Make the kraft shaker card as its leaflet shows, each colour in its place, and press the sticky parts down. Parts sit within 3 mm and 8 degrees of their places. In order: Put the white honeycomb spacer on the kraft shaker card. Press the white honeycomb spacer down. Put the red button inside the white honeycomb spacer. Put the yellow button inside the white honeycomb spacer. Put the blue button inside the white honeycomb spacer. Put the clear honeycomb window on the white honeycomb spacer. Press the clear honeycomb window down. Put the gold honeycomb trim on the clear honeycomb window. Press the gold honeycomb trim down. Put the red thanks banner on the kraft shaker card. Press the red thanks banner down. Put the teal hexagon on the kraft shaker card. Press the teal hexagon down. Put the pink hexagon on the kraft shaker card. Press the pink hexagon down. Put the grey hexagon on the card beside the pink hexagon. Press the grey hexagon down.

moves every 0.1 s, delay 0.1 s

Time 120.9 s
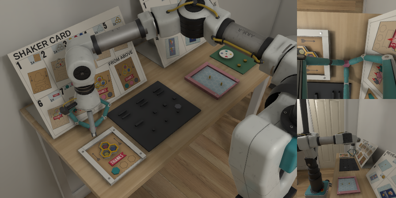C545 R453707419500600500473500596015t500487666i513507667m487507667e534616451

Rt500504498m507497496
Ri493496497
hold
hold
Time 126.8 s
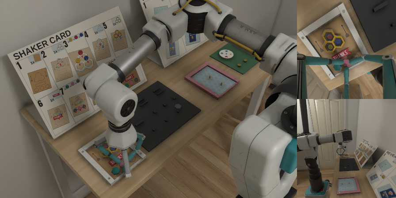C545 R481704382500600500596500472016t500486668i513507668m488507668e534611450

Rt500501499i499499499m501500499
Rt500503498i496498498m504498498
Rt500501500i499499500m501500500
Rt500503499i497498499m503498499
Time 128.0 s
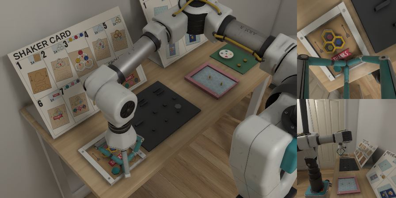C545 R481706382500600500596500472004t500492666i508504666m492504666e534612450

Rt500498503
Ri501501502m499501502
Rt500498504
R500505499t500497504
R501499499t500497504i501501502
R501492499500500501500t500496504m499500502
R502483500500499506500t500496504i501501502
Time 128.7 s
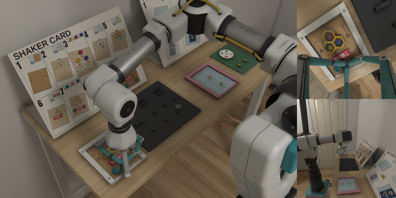C545 R481705382500600500596500472005t500492667i508505668m492505668e534612450

R502475501500498513500t500494503i502501500m498501500
R504473502500497519500t500493499i507503499m493504499
R505476503500497522500t500490497i510505499m490506499
R507478505500496524500e532477522
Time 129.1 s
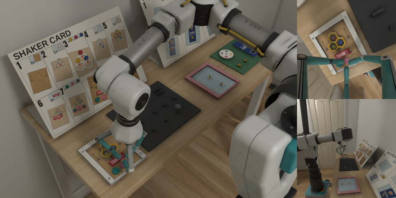C545 R481698383485599500596514474019t500483669i513507668m487508668e539607453

R509478508501495524500t500497499
R512478512503495524500
R515479516505494524500
R517482520507494524500
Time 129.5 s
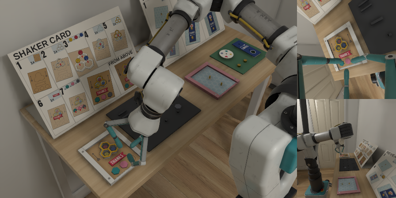C545 R482691386459591500589540480031t500478668i519511668m481511668e549599460

R519485525509493523500
R521489531513493521500
R524493538516492518500e540492518
R529495544519491508500e544479512
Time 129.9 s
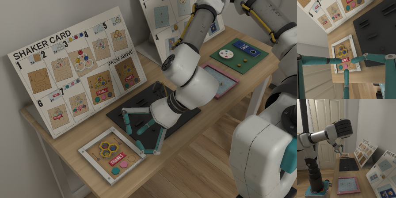C545 R487686396437577506577564493031t500478668i519511668m481511668e562596467

R534497548521490497500e549467508
R538497551521489487500e555463504
R540499552520489482500e558461501
R542500552518489480500e559467499
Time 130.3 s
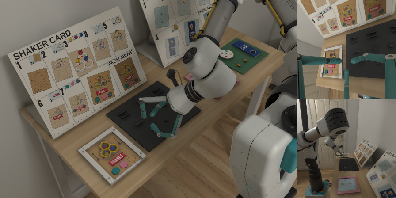C545 R498685413437576515578561516031t500478668i519511668m481511668e577587470

R542502550515489479500e558474498
R539504545510490478500e553483499
R536506538505491476500
R531507529499493475500
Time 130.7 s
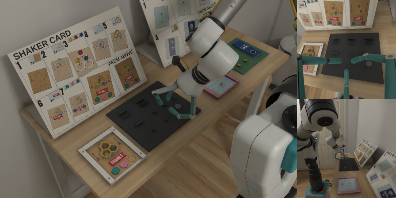C545 R513687430454586521586537534031t500478668i519511668m481511668e596578470

R526508522495494476500
R519508516492495477500
R514508513490496478500e508525513
R512508511489496479500e502530514
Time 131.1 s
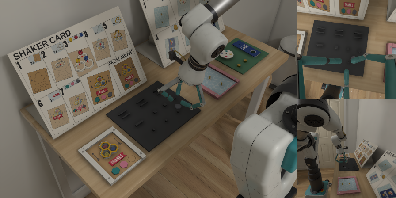C545 R523690437477596514591515539031t500478668i519511668m481511668e604578470

R511509511489497481500
R510509510491497486500
R508509508494498491500
R505507504497498495500
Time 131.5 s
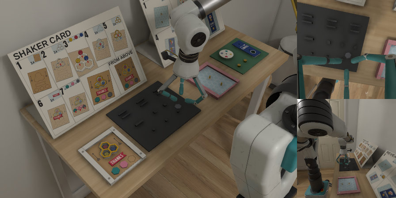C545 R528694440497600502591502541031t500478668i519511668m481511668e604586474

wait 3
R500499499
hold
R498502500
R495508501
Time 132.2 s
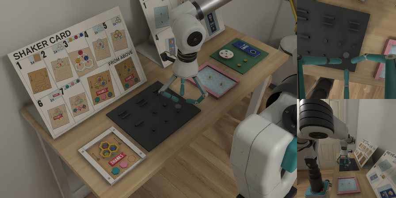C545 R529695441500600500590500543031t500478668i519511668m481511668e604589475

R492515503
R492522503
R493524502
R496521501
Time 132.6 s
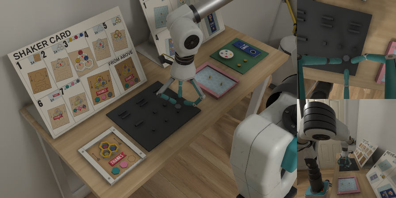C545 R527699442500600500590500543031t500478668i519511668m481511668e601591476

R498516500e498517505
R500510499e502517505
R500506499e503514504
Re504509503
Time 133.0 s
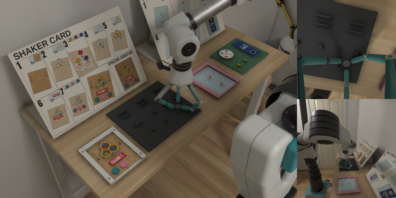C545 R526706443500600500591500543031t500478668i519511668m481511668e599596477

hold
hold
hold
Rt500502500i497499500m502498500
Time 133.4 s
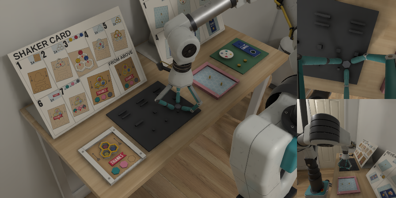C545 R526706443500600500590500543031t500478667i519511668m481511668e599597478

Rt500505500i495498500m504497500
Ri495497500m504498500
Rt500504501i496497500m505498500
Rt500504501i496497500m504498500
Rt500505500i496497500m504497500
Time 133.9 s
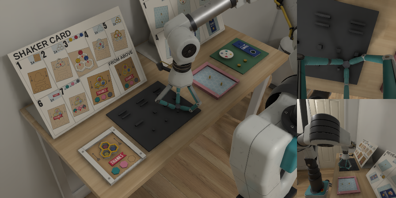C545 R526706443500600500591500543020t500483667i513508668m486508668e599597478

Rt500501500i499500500m501499500
Rt500502498i496498498m503498498
Rt500503497i494497496m505497496
Rt500503498m505497497
R500499498m506497497
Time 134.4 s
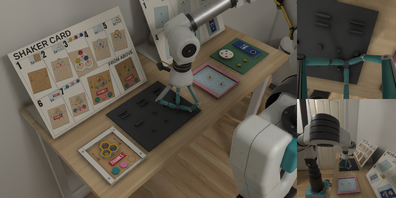C545 R526706443500600500590500543016t500486666i512506668m487507667e599597478

R500497498t500504499i494497497
R500495498t500505498i493497496m507497496
R500492498i492496496m508496496
R500490499
